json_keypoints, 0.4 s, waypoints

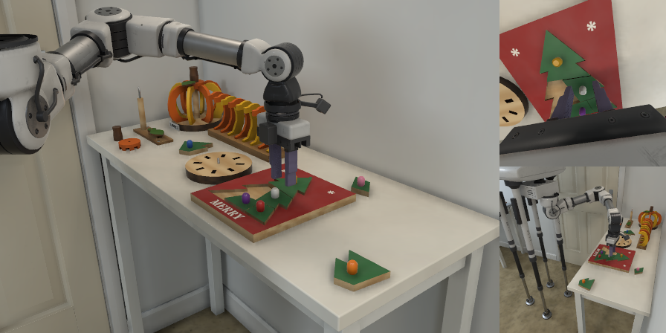R 706 33 66, 0 -1 -100, 14 -99 1, 36. Base. Camera 285 -759 450, 37 85 -38, 91 -42 -4
{"arm": {"points": [706.4, 33.4, 186.0, 702.1, 60.5, 65.9, 709.9, 4.7, 66.2]}, "base": [0.0, 0.0, 0.000]}

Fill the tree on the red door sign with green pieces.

{"arm": {"points": [811.6, 23.8, 198.6, 805.9, 50.7, 78.5, 818.0, -4.3, 78.8]}, "base": [-0.4, 0.1, 0.000]}
